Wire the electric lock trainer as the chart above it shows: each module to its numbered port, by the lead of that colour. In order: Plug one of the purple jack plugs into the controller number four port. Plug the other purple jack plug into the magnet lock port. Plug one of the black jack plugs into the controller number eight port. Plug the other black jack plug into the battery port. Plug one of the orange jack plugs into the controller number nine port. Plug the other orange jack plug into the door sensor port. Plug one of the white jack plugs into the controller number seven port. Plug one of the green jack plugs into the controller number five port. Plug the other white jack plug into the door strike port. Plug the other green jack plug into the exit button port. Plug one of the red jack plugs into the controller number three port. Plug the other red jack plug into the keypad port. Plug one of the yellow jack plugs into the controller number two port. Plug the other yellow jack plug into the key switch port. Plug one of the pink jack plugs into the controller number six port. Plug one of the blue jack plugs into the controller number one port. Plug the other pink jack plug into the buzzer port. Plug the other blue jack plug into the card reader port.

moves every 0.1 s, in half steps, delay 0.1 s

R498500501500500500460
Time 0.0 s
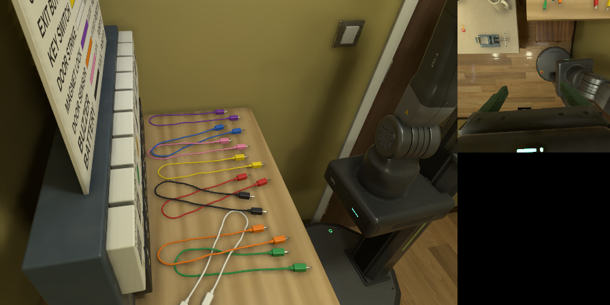C542 R619578338500600500470500595110e627524430

R494500505500500500460
R486500508500500500460
R466502517500500503460
R443506527498502504460
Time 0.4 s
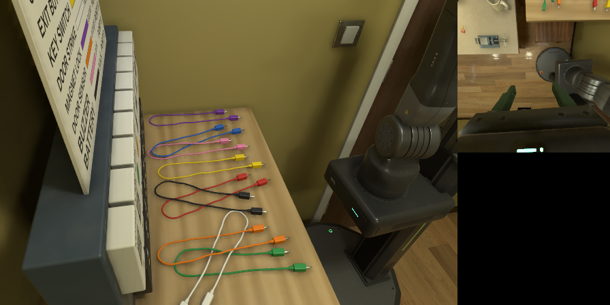C542 R616579340499600500470500595057e627524432

R418508540497502507471
R396510550499502508500
R386512557497504510500
R384514561495504511500
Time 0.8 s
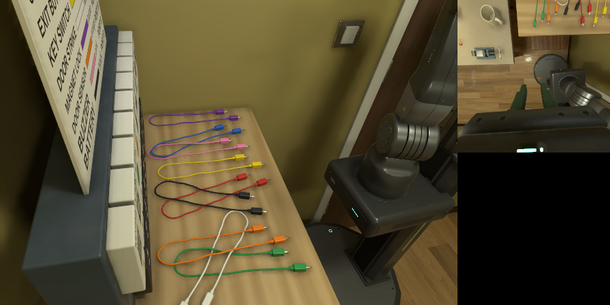C542 R595581350494600498472500596028e631525437

R385516563497502512500
R387518562498502514500
R388518564497504517500
R388520566497504517500
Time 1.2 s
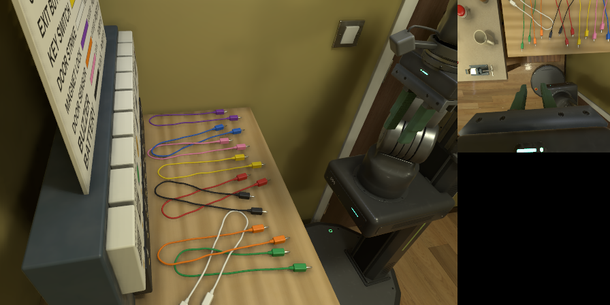C542 R574584361487599496473501596028e636526438

R389522568497504517500
R392524568497504517500
R402520563496502518500
R418518554497502517500
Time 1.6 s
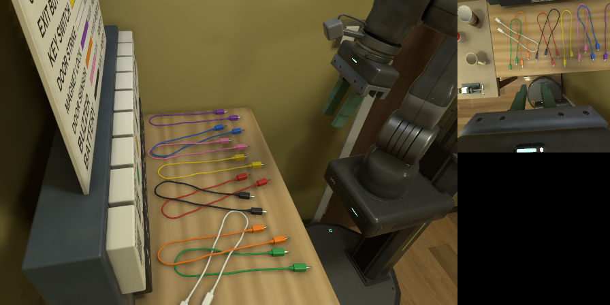C542 R551589376476597493476501597028e640525433

R442514539499502513500
R465508523500502507500
R484504512501502504500
hold
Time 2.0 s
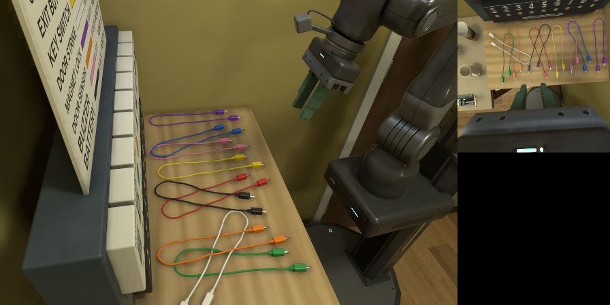C542 R540592384469595493477500597028e640525429

R500500500500500503500
hold
hold
R498500504500504500500
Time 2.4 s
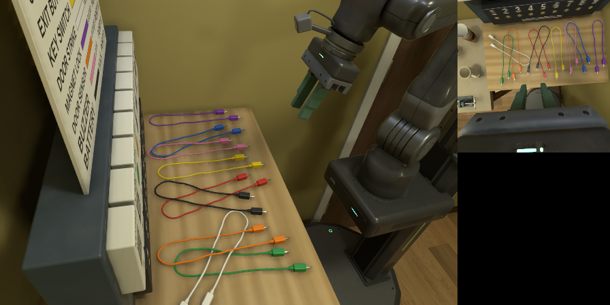C542 R540592384468594492477500597028e640525429

R495502511500512500500
R489510525500528503500
R480522541501544504500
R473532554501560504500
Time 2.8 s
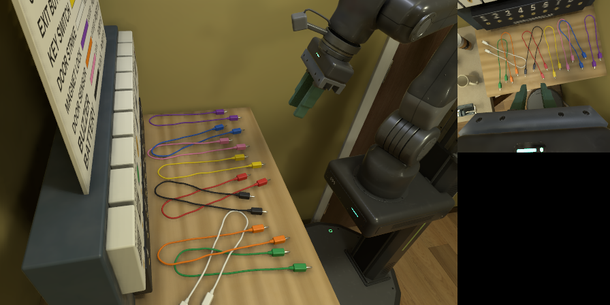C542 R538594389466594499497500600028e640525429

R468538562500570507500
R468540565503574508500
R468540565503576508500
R466540566505576506500
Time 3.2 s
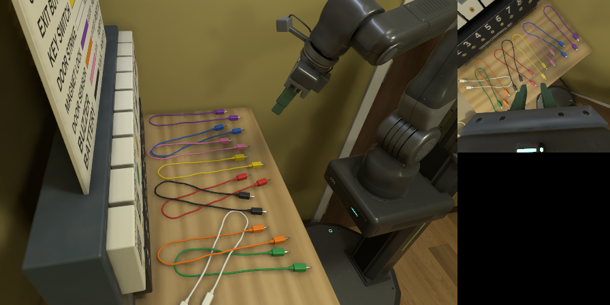C542 R531603402466592519549500587028e633524423

R466540566506576505500
R467540563506576505500
R467540563506576505500
R470540564508576504500
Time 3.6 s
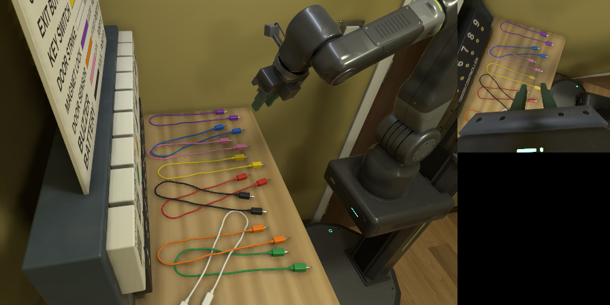C542 R525610415477590536585500553028e622524417

R470538564510576503500
R470538564508576501500
R468540565508576501500
R468540565509574499500
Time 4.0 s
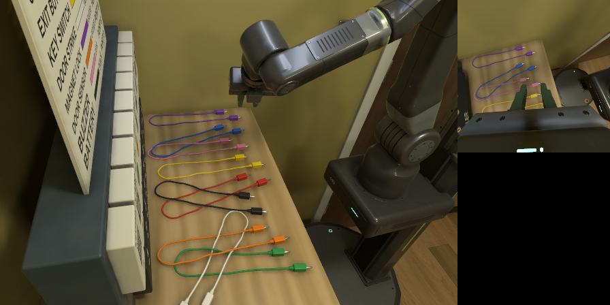C542 R517620430504587549600500492028e596529411

R468540565509574499500
R468540565508574497500
R469540567508572497500
R469542569506572495500
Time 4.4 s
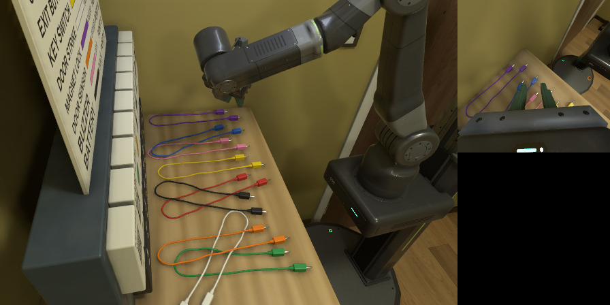C542 R509629444533584543580500440028e573539413

R469542569505570496500
R470544564504564495500
R475542555504556495500
R484534539503540498500
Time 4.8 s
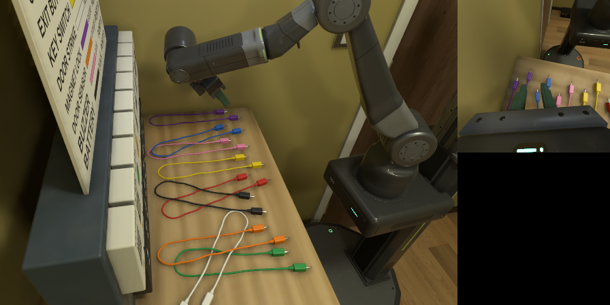C542 R503639458553581524543499410028e554553424

R492522520502522499500
R499512506
hold
hold
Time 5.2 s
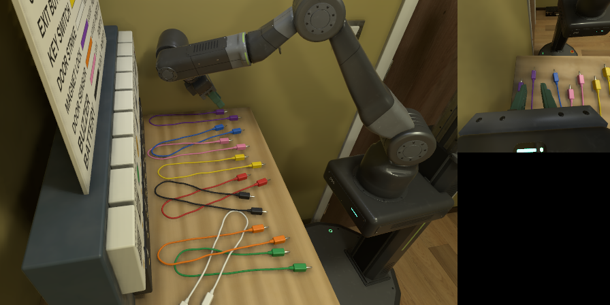C542 R501642461556581520534500406028e550557427

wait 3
R504496499
hold
hold
R503498498
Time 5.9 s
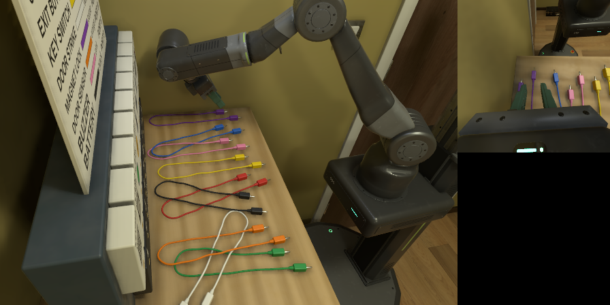C542 R502642461556581520534500406028e550557427

hold
R503500498
R507506500
R514514502
R526530508
R537544510
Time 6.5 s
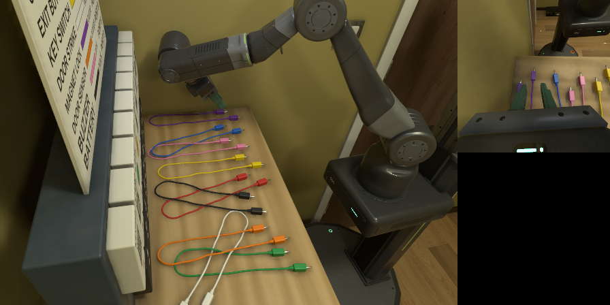C542 R503644462556581520534500406028e551556427

R541550512502500499500
R537546510502498499500
R529536509
R521522505
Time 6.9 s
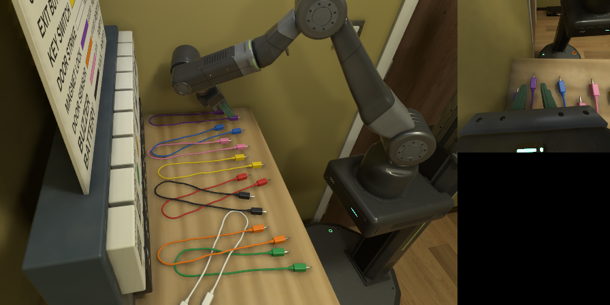C542 R510654464556580520534500406028e551556428

R514512502
R507506500
hold
hold
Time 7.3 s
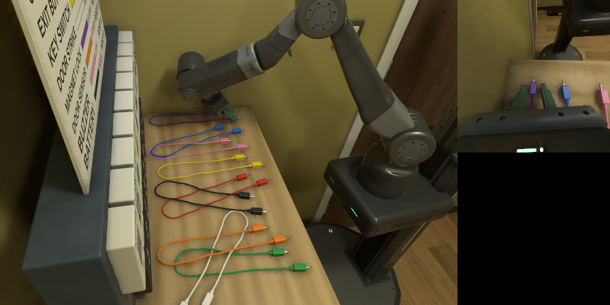C542 R513658465556580521535500406028e551556429

R502498499500500500472
hold
hold
hold
hold
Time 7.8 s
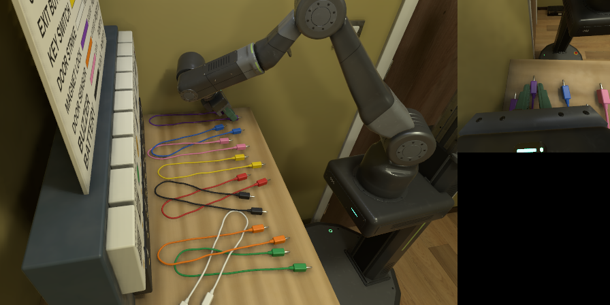C542 R513658465556580521535500406013e551556429

hold
R503490498500498500500
R500480493500496500500
R490468475500482500500
R479462454500468500500
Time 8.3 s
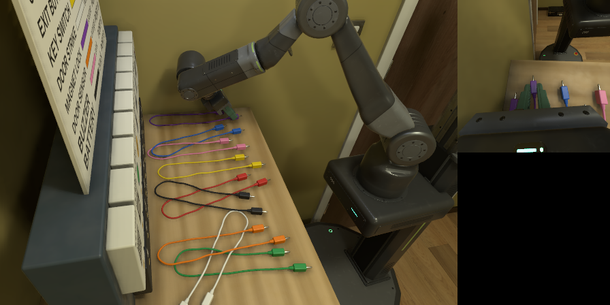C542 R513655464556580522537500407013e552555427

R467464430500452500500
R456472416500440500500
R454482410500434500500
R458486407500432500500
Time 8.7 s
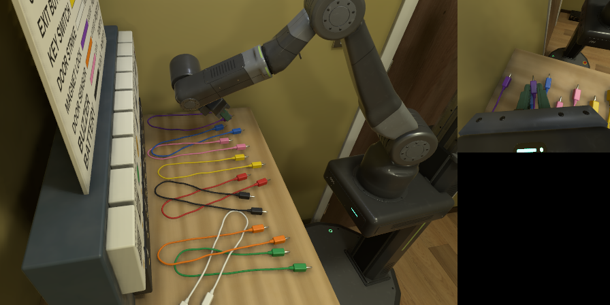C542 R504648448543580542570500428013e556551413

R463488408500430500500
R466488409498430501500
R472488409498428501500
R477488410500426503500
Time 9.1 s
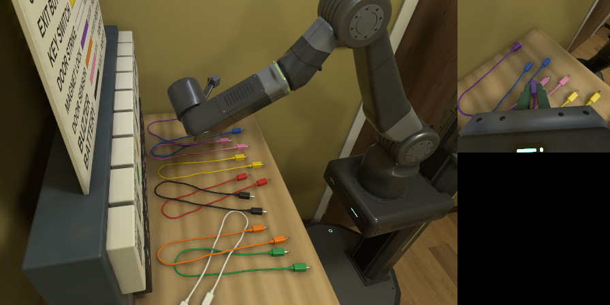C542 R496646429517580558596499473013e563547400

R481490412501426502500
R485488415500426500500
R490488414498426501500
R492488414498426501500
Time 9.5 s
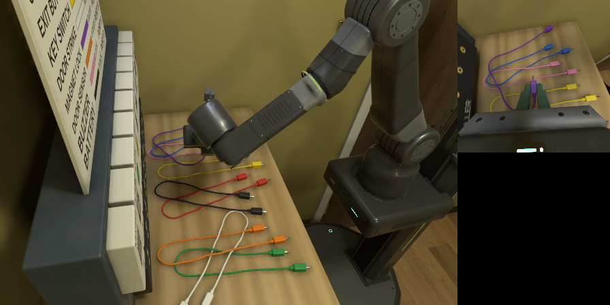C542 R492644409483580558596499528013e574542394

R498488415498424501500
R501488416500424500500
R506488417500426500500
R511488416497426500500
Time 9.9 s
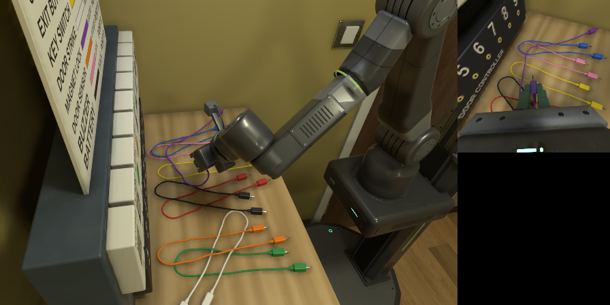C542 R491642391455579541566499575013e584537393

R520486414497426500500
R527486414498426501500
R528486413498426501500
R524488416497428500500
